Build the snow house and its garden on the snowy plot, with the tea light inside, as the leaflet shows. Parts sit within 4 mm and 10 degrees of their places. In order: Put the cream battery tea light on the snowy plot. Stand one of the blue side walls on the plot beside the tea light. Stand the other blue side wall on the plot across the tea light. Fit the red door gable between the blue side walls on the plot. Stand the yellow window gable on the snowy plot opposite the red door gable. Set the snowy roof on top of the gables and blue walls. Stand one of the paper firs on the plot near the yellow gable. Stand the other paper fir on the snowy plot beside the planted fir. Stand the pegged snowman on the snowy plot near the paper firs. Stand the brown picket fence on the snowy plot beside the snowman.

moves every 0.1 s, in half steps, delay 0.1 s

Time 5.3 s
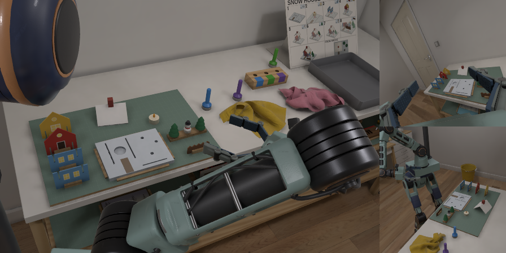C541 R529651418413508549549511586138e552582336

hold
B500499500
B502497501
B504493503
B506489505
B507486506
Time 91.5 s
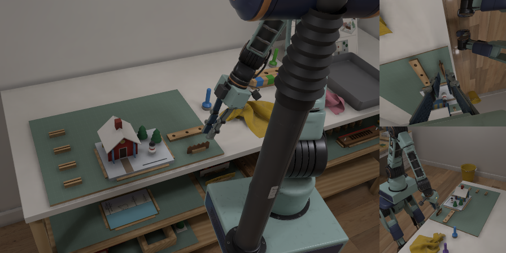C541 R530699473465593485543501410018e564562435

R485546495
R483548494
R487538494
R493520497
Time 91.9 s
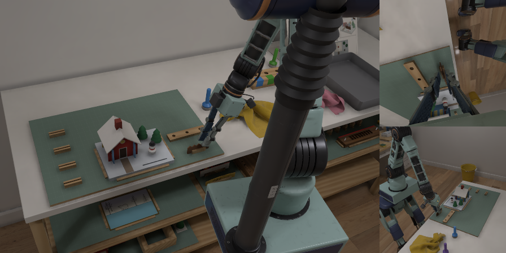C541 R527708472465593484544501410018e562566442

hold
hold
R500500500500500500482
hold
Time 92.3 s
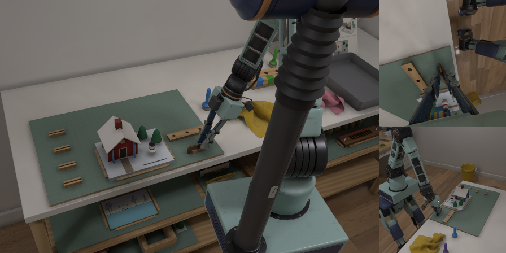C541 R527709472465593485543501410015e562566443

hold
hold
hold
hold
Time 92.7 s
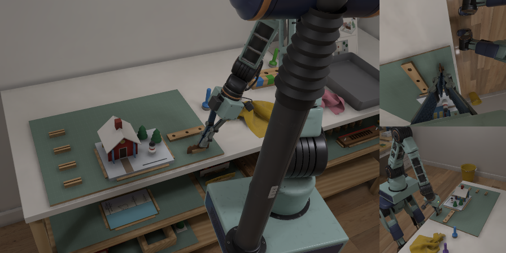C541 R527709472465593484543501410003e562566443

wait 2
R500484500
R498468499
R483462489
R464466478
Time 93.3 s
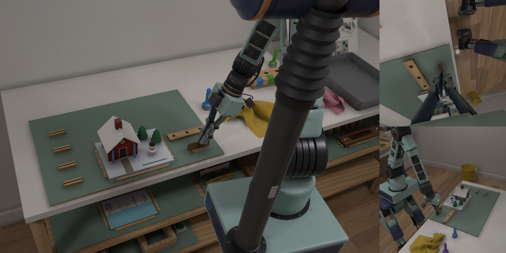C541 R526703471465593485543501410003e561563438

R441474465
R426482455
R416492453
R416498453
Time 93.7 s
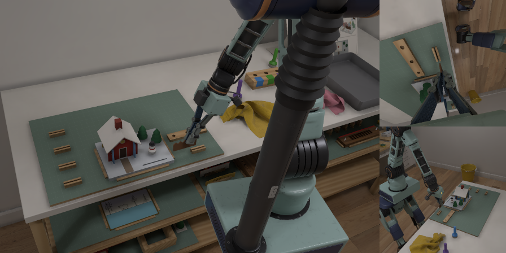C541 R508699460466593484544501410003e557560431

R422504455
R431510460
R450514471
R468514482500500500500
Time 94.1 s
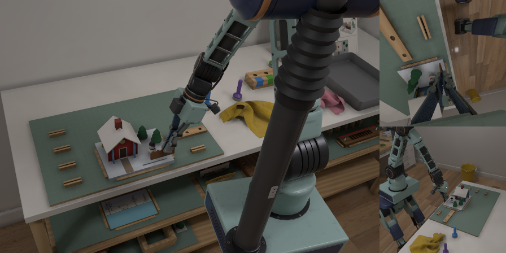C541 R496701453466593484543501410003e551561430

R484512492
R495508497
R500506500
hold
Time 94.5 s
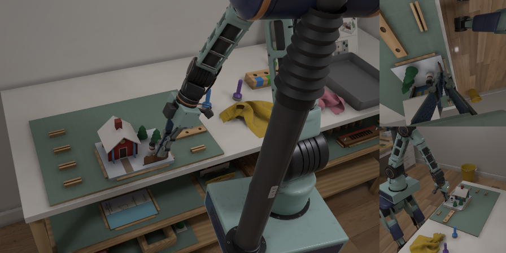C541 R494703452466593484543501410003e549562432

R500500500
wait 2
R496502505
R492504507
R493506505
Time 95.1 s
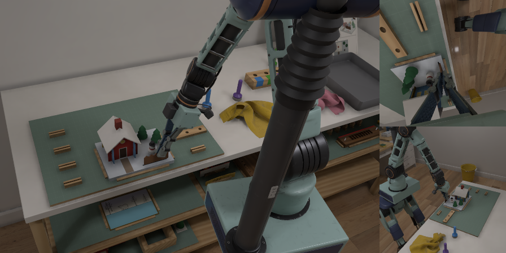C541 R493703452466593484544501410003e549563433

R497506501
R500506500
R500508500
R500508500
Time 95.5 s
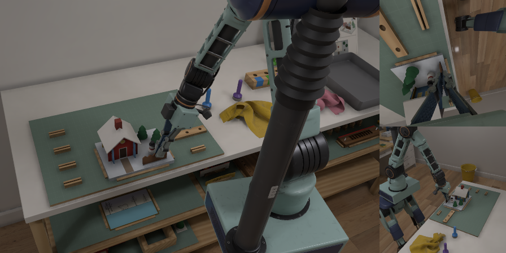C541 R492705453466593484543501410003e548564434

R500506500
R500504500
hold
hold
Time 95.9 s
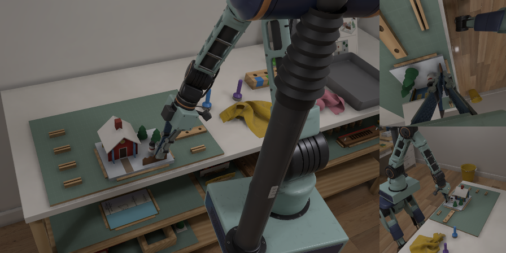C541 R492706453466593484543501410003e548564435

hold
R500504500
R500508500502500501510
R500506500500500500506e493502501
hold
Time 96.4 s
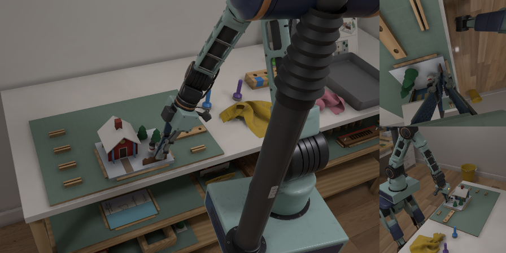C541 R492707453465593485543502410007e547565436

hold
R502498501
R507482503
R515462505500500500540
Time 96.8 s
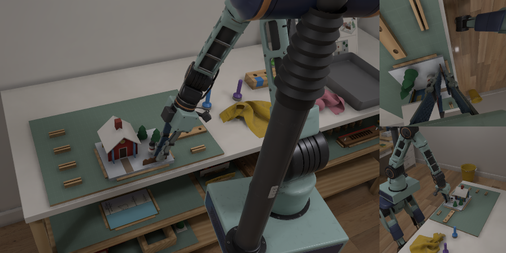C541 R492706453466593484543501410012e548564434

R529442505502500501540
R539432503500500500540
R541432502500500500540
R534440499498500499535
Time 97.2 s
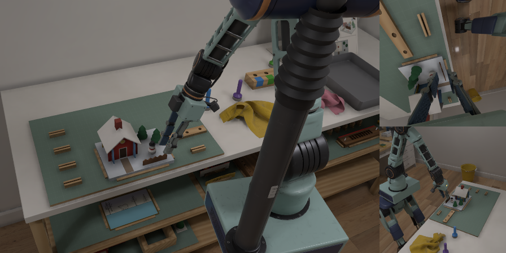C541 R499693454465593485543502410042e555557421

R523454498
R510470498
R502488501
hold
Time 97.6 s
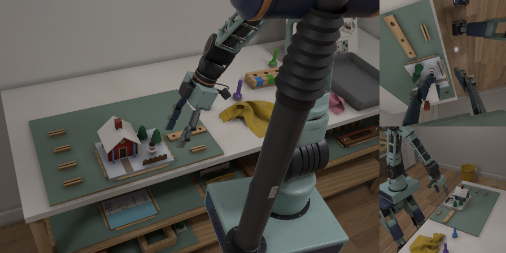C541 R503684454466593485543501410070e559554415

hold
R500500500
hold
hold
